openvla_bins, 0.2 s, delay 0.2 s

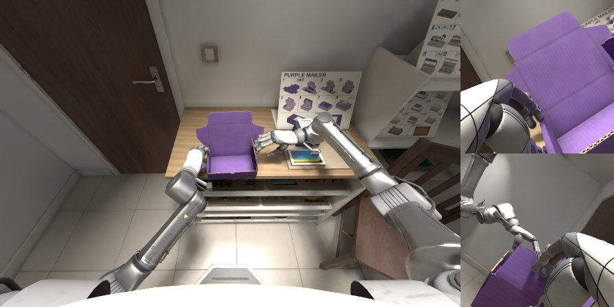R 145 -4 724, -62 54 57, -78 -36 -51, 54, tips 13 16 134, 25 86 135, 7 86 135, -12 87 131. L -110 27 744, 16 10 98, -2 99 -10, 36, tips 14 -25 134, 25 -77 135, 7 -76 136, -11 -77 131. Base. Head 0 50. Camera 1472, 0 -64 -77

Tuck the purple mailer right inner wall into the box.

116 135 135 130 144 114 132 128 128 128 128 128 128 128 128 128 128 128 128 128 128 128 128 128 128 50 128 128 128 128 128 128 128 128 128 128 128 128 128 128 128 128 128
